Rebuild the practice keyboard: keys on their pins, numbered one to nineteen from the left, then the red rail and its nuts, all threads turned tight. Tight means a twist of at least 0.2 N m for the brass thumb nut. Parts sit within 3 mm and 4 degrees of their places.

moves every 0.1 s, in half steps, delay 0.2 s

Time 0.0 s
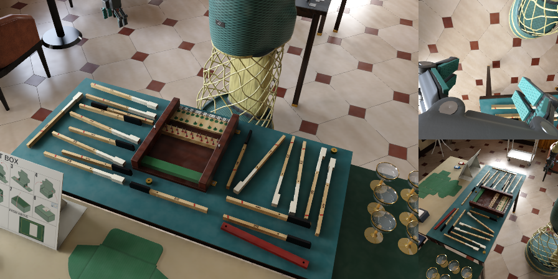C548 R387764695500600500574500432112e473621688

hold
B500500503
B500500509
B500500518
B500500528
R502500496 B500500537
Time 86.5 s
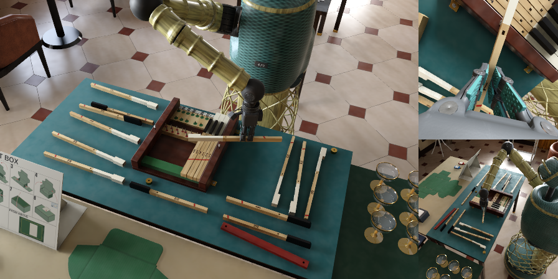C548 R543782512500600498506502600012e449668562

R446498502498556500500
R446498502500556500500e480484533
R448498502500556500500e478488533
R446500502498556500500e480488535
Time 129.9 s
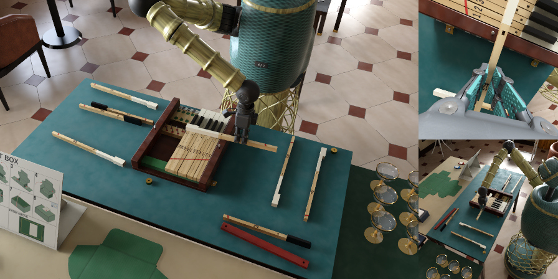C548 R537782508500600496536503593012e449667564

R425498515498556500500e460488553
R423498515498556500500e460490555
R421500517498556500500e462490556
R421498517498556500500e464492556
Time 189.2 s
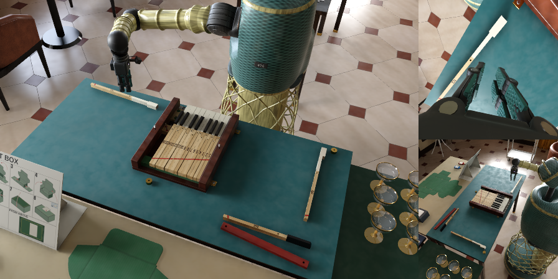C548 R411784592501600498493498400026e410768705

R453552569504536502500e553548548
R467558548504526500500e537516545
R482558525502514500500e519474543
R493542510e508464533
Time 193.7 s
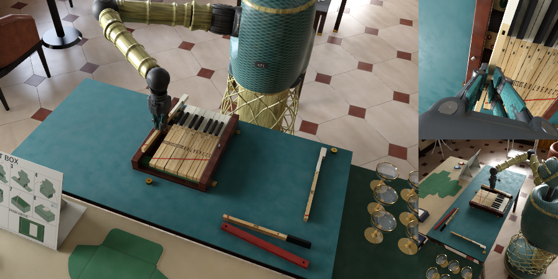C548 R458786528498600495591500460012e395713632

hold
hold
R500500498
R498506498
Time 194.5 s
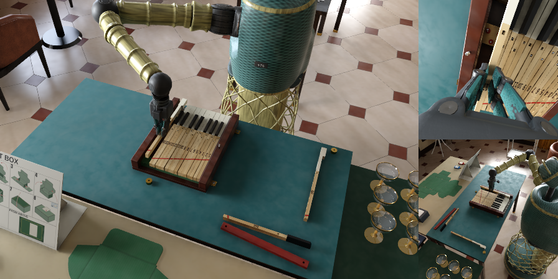C548 R459790526498600494593500463012e395713628

R502516500
R502508500
R500502500
hold
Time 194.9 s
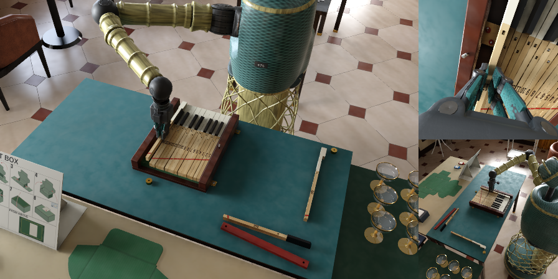C548 R459794526498600494593500463012e395714627

hold
R502510500
R502518500500500500510
R500514500500500500507
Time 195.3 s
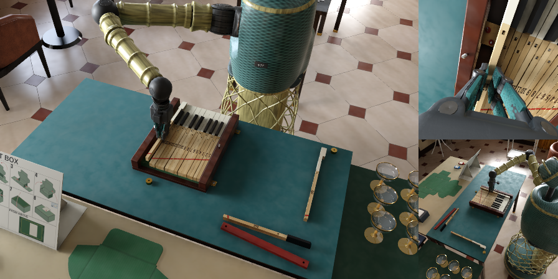C548 R459794526498600494593500463012e395714627

hold
hold
R504498500500500500507
R509482493500502500500e500500494
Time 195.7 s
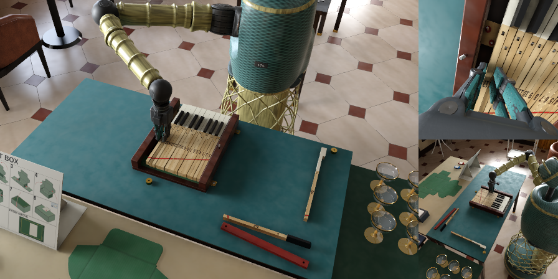C548 R458797526498600495593500463019e395715627

R517466483500508500500
R539470461500518498500
R561482436500528498500
R574490417500534500500e534474388
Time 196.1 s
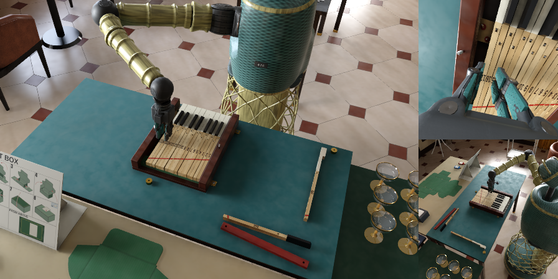C548 R463792522498600495590499457026e396713621

R580496413500536498500e542480383
R582498413500538498500e548482383
R582498413498538498500e554488387
R582498413498538498500e560488392
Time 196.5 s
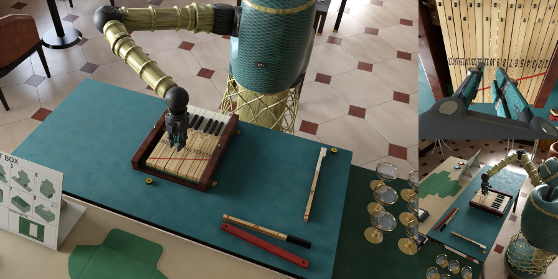C548 R477791506498600496578499437026e403708602

R582500413498538498500e563492396
R582498411498538498500e567490402
R582500411498538498500e573492405
R582500411500540498500e577500407
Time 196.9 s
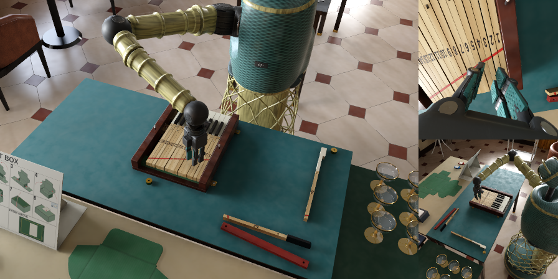C548 R495791487498600497557498418026e416706578

R582500413500538498500e578504413
R580498413498538498500e582500419
R580498413498538500500e585504424
R582500413498538500500e589510426
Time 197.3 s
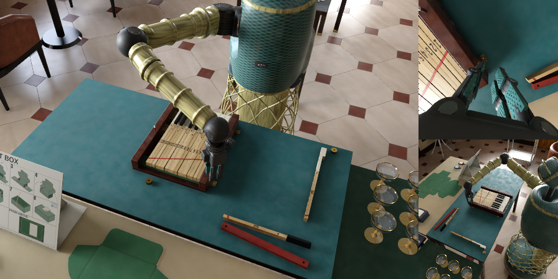C548 R513791468499600499530499405026e434705558

R580502413498538500500e593510430
R576500415498538500500e595510436
R576502417498536500500e598514441
R576506419498534498500e600520445
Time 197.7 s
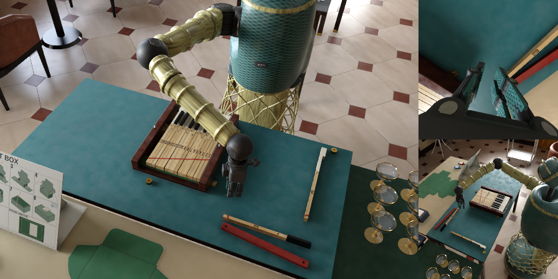C548 R531791449499600500502500400026e454707541

R572510421498534498500e600522451
R565518426498532500500e599526457
R559526436498528500500e593534462
R541536455498520500500e566538474
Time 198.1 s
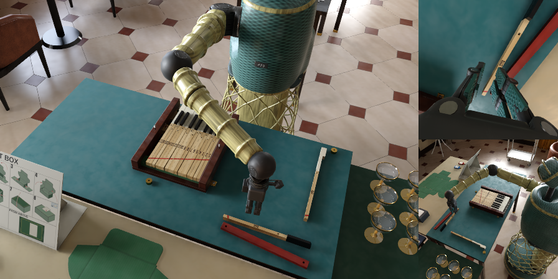C548 R549793430500600501473501404026e482713527

R522538473498512500500
R505524488
hold
hold
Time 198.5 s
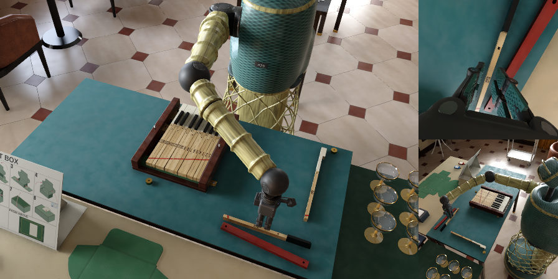C548 R555800424500600501463501407026e493719523

R500500500
hold
hold
hold
R498500500
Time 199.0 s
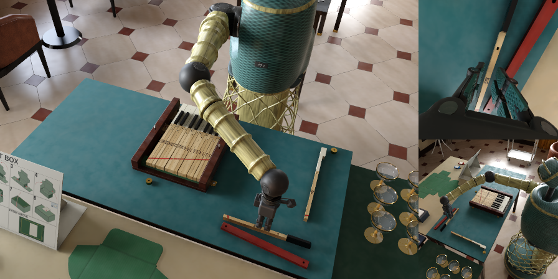C548 R555800423500600500463500407026e493719523

hold
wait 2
R490518503
R480534505500502502500
R482542503
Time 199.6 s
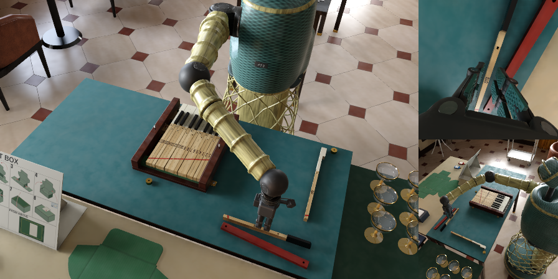C548 R555801423500600500463500407026e492719523

R492534499e494522502
R498520500
hold
hold
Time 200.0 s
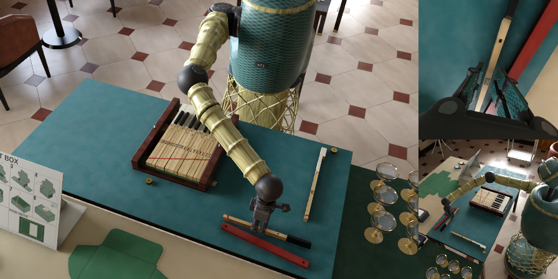C548 R552809424500600500462500407026e491723523

R500498502498500500474
hold
R500500500
hold
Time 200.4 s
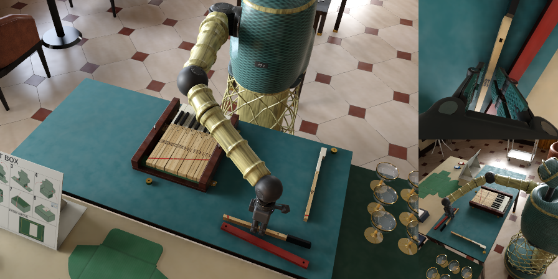C548 R551809424500600499462499407014e490723523

hold
hold
R500476502
R498448504
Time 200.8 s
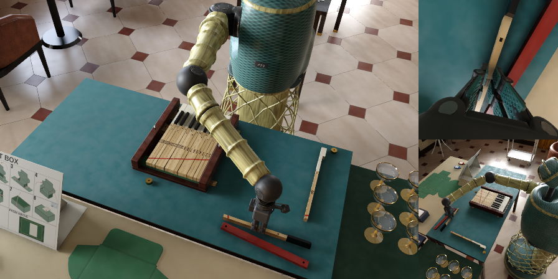C548 R551809424500600499462499407012e490723523

R489420511500494500500e477456510
R478408525500488500500e459450517
R459412543502482500500e434444532
R442426562502474500500e413446542
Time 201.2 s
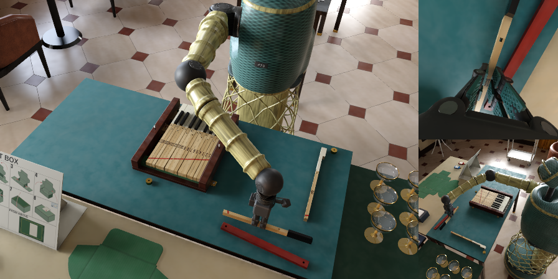C548 R551799425499600499464499407012e488717525

R429444575500468500500e396454553
R422462581502464500500e392468561
R418480585502462500500e395478563
R416488586502462500500e397484567
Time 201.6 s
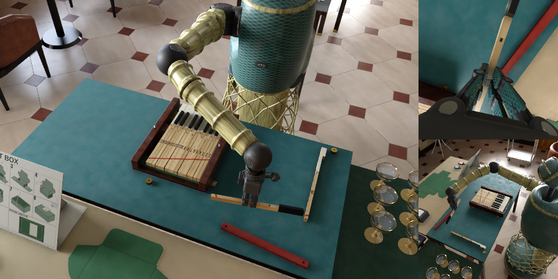C548 R539783437499600498482497402012e469705533

R418496589502462500500e401492571
R416498588502460500500e407496574
R416502588502460502500e410500578
R416502588502462502500e414502582
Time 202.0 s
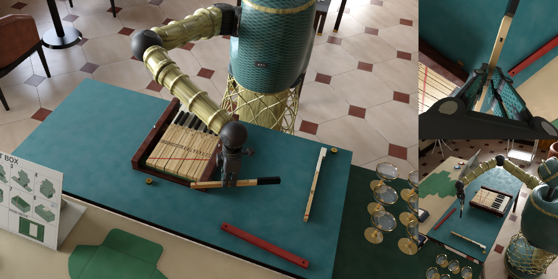C548 R522780455499600497510497401012e446701548

R418500589502462502500e420504585
R416500588502460502500e422506591
R418500589502460502500e427508593
R418502589502462502500e431512598
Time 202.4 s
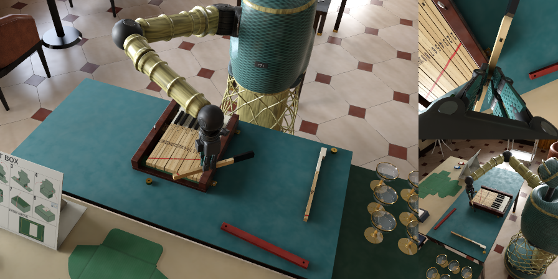C548 R501780477499600496542496410012e423701571

R418500589504462502500e435512602
R418500589502462502500e441516604
R418500589502460502500e444520610
R418502589502460502500e450524613
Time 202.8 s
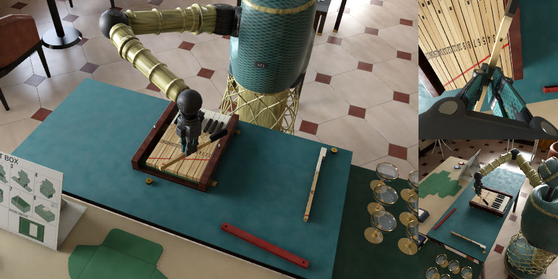C548 R485780493499600495564497423012e411703588

R418504587502462502500e456524615
R422506583502464502500e464528610
R431518575502468502500e471530602
R441530564502472502500e478532587
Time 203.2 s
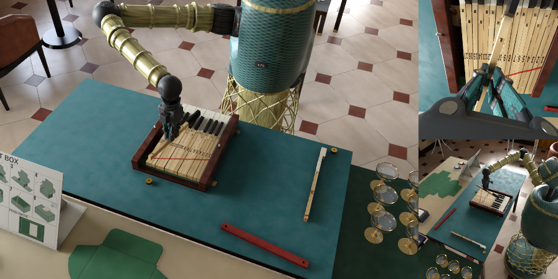C548 R465780514499600494585498448012e398710618

R463542538502482502500e489530545
R487546515
R498530502
R502510500
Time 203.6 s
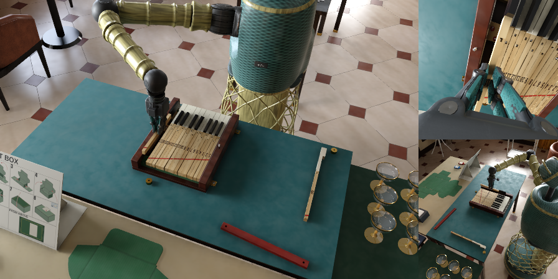C548 R455786525499600494593499463012e395715630

hold
hold
hold
hold
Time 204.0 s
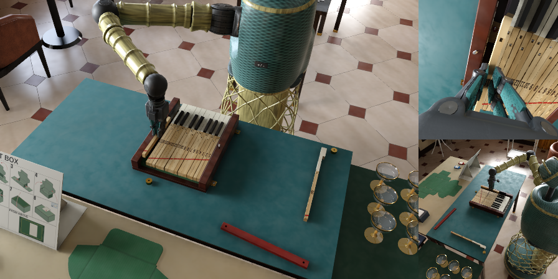C548 R455790525498600494593500463012e394716630

R502498500
R502498498
R502498498
hold
hold
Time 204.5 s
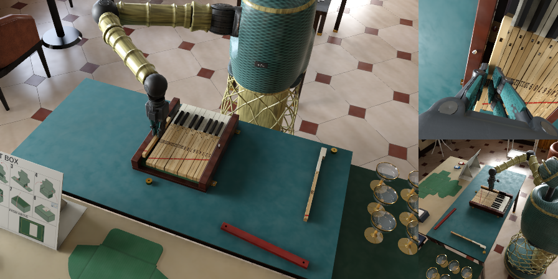C548 R455790525498600494593500463012e394716630

R502508500
R500516500
R500520500
R500518500
R502510500
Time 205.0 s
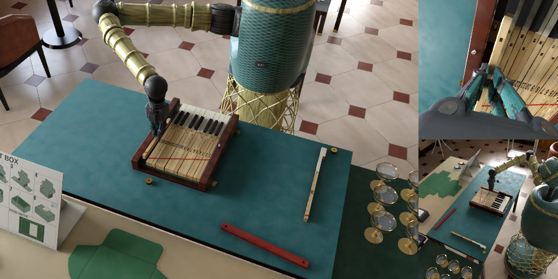C548 R455793525498600494593500463012e394717629

hold
hold
hold
R502506500
R502512500500500500510
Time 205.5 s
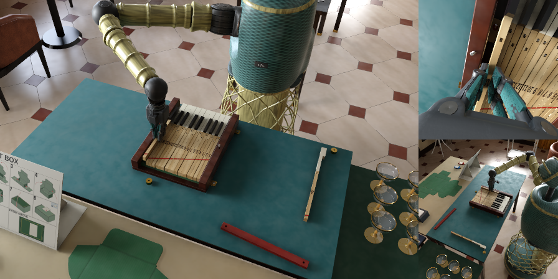C548 R455794525498600494593500463012e394717629

R500508500500500500507
hold
hold
R504496500500500500507
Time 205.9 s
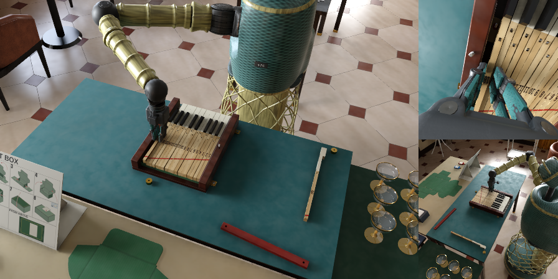C548 R455796525498600494593500463019e394717629

R510480497
R523462492
R555458482e511476457
R586466470502500500500e519474423
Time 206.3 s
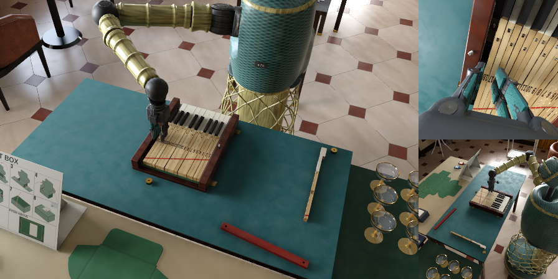C548 R456793525498600494593499463026e395717629

R603480461e527472404
R609488459e535474394
R613492460e539474394
R613494460e547476393
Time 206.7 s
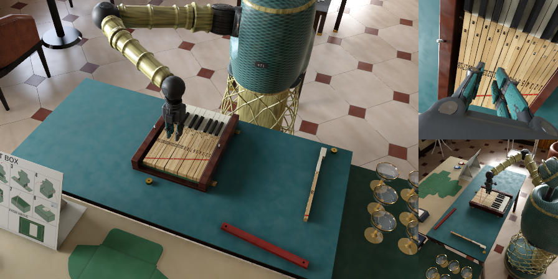C548 R478787517498600495593500463026e401709608

R613496458e551480395
R613500458502500498500e557486394
R613500460e563488396
R615500460e571486399
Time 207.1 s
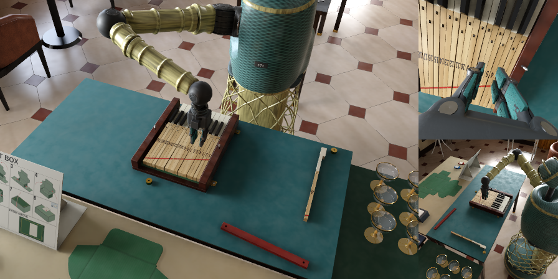C548 R499786509498600496593500463026e409705590

R613500458e573490405
R613500458e576494409
R611500460e582494413
R613500460500500498500e584500418
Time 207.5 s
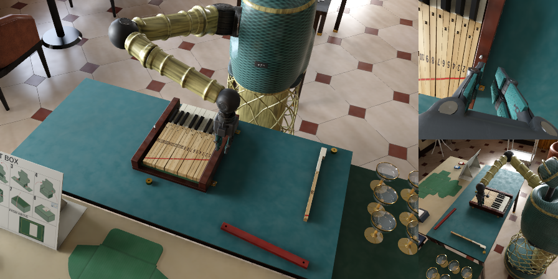C548 R524786500499600497593500463026e425703568

R615498458e590502420
R611500460e593502426
R611500460500500500500e597502430
R613500458e597504436
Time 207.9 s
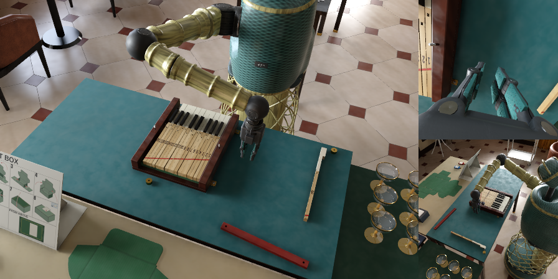C548 R552786491499600498593500463026e449702546

R613500458500500498500e598504443
R609502459e598510449
R607502461e597516453
R605506461e597514459
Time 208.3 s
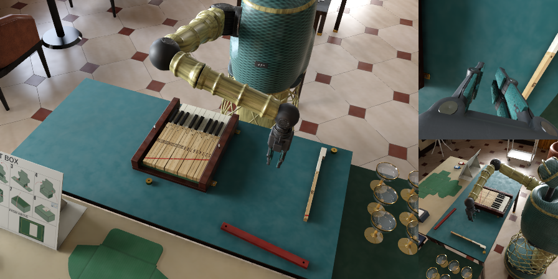C548 R576786482499600500593501463026e472703533

R601512463500498498500e595516464
R597520465e594522468
R584534468e586528474
R572544473e574534479
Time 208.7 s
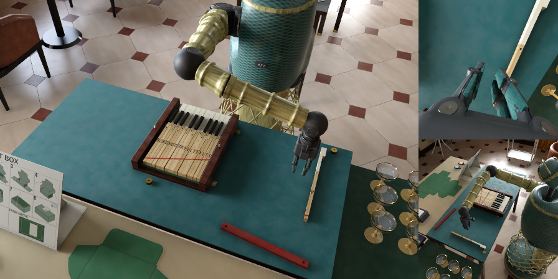C548 R596788475500600501593501463026e488706526

R545550481e547538485
R521548489
R504530496
R500510500
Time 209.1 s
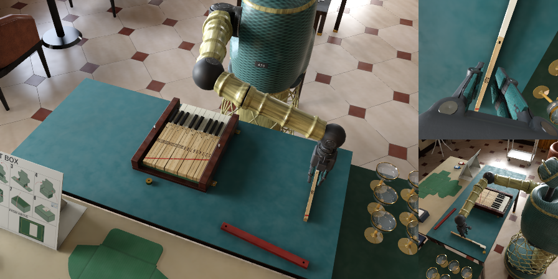C548 R610799470500600501593501463026e506715521

hold
hold
hold
R498500500
R498500500
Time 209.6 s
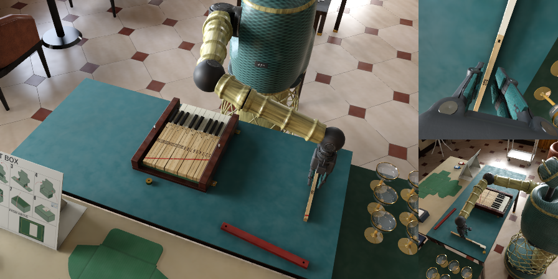C548 R610800470500600500593500463026e506715521

R498500502
R498500502
hold
R500500500
R500502498
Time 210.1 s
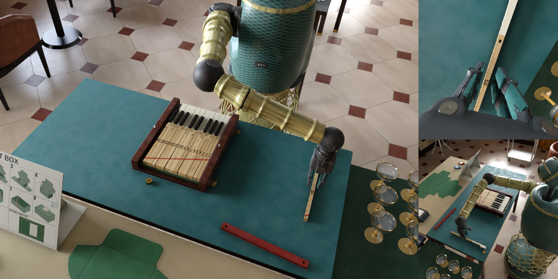C548 R610800470500600500593500463026e505715521

R501518490500502500500
R501534484
R501540486e506528496
R500534494e504526496
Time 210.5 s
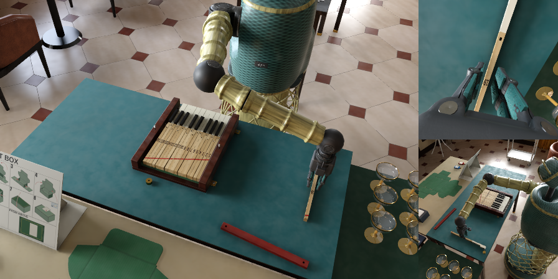C548 R610804468500600500593500463026e507717521

R498520498
hold
R500500500
R500500500500500500474
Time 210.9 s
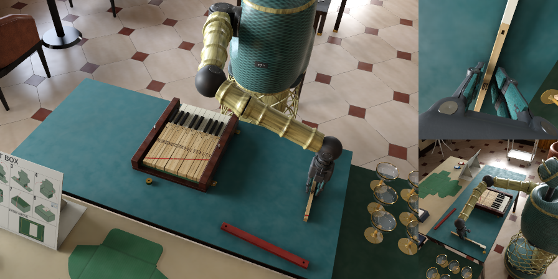C548 R610809467500600500593500463026e507720520

hold
hold
hold
hold
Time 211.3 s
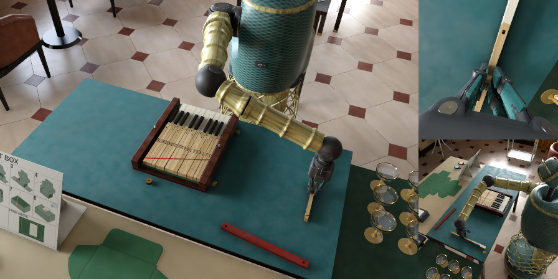C548 R610809467500600500593500463012e507720520

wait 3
R502498502
hold
hold
R500500500
hold
R500496500
R500474500
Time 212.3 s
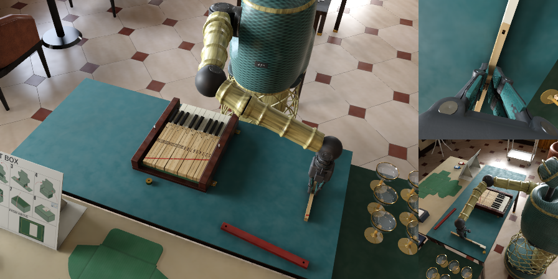C548 R610809467500600500593500463012e507720520

R496446502e488472505
R479418509e469458510
R461406517e451444517
R432414527e426440525
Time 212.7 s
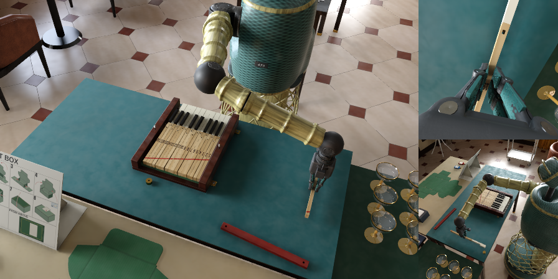C548 R608799468500600500593500463012e504714521

R409432538e406452532
R393454545e389466539
R385472546502500502500e389476542
R383484546500500502500e388482548
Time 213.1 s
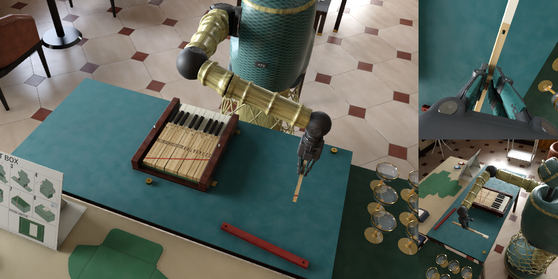C548 R593784474500600499593499463012e491705526

R382492548e388488554
R382498548e396492557
R380502548502500502500e393494565
R380502548e397498569
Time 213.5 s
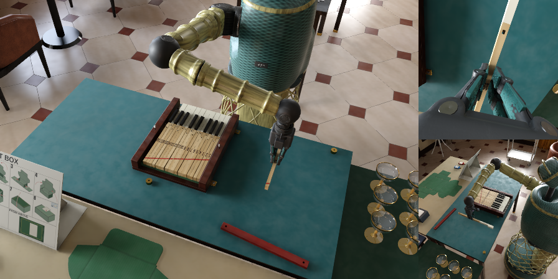C548 R565781485500600498593499463012e460700539

R380500548e399500575
R380500550500500502500e402502582
R382502550e406504588
R382502550e409510592
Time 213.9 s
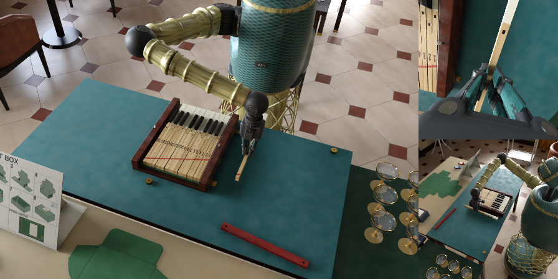C548 R542781494500600497593499463012e443700551

R382500548e415510596
R380500548e421510601
R382500548e425514605
R382500548500500502500e430516609
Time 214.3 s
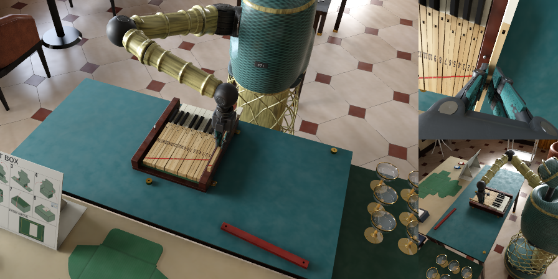C548 R516781504499600496593499463012e423702571

R382502548e436518614
R384502548e442520616
R387502546e450524613
R391502545500500502500e458526609
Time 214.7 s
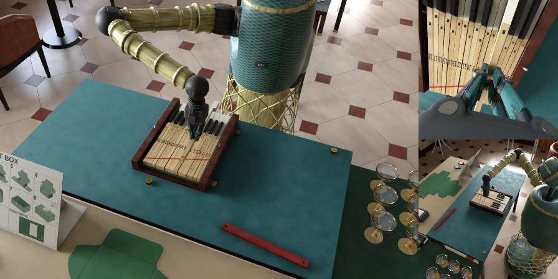C548 R487781515499600496593499463012e404707601

R393506543e467526604
R397512543e473530598
R405516538
R430522529
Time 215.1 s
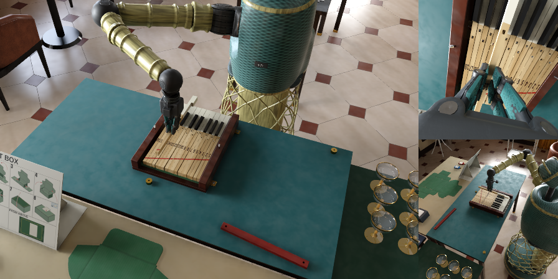C548 R464783524498600495593500463012e396713624

R455526519
R479520509
hold
R500500500
